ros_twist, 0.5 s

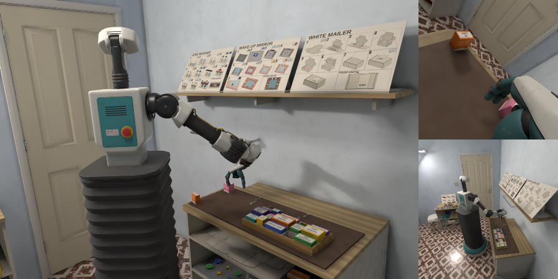R 357 -460 101, 1 -1 -100, 48 88 0, 78, tips 15 0 125, 24 91 125, 6 94 125, -10 41 66, -22 39 59. Base. Camera -1205 -426 699, 98 6 -21, 5 -100 -6

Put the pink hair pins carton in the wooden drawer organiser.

twist: {linear: {x: 0.210, y: 0.063, z: -0.012}, angular: {x: 0.02, y: 0.03, z: -0.57}}
gripper: {position: 0.062}
thumb: {thumb_x: 0.000, thumb_y: 0.009, thumb_z: 0.000}
index: {index_x: -0.002, index_y: -0.008, index_z: 0.001}
middle: {middle_x: 0.000, middle_y: -0.013, middle_z: 0.000}
ring: {ring_x: 0.000, ring_y: 0.000, ring_z: 0.000}
little: {little_x: 0.000, little_y: 0.000, little_z: 0.000}
cmd_vel: {linear: {x: 0.000, y: 0.000}, angular: {z: -0.002}}
